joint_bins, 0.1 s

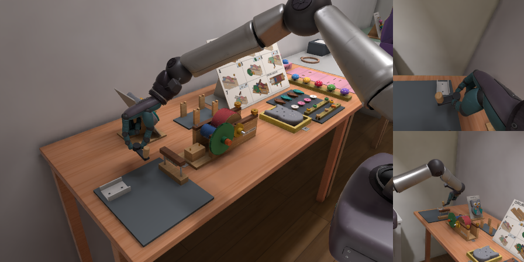R joints 22 65 40 68 17 44 -64, 664 150 104, -19 31 -93, 61 78 14, 8, tips 15 30 124, 16 61 125, 6 44 66, -9 40 58, -21 40 53. Torso joints 711. Base. Camera 99 561 556, 55 -65 -52, -76 -65 0

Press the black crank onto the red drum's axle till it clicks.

155 126 147 156 130 106 101 0 128 128 128 128 128 128 128 128 127 127 128 127 128 128 127 128 128 128 128
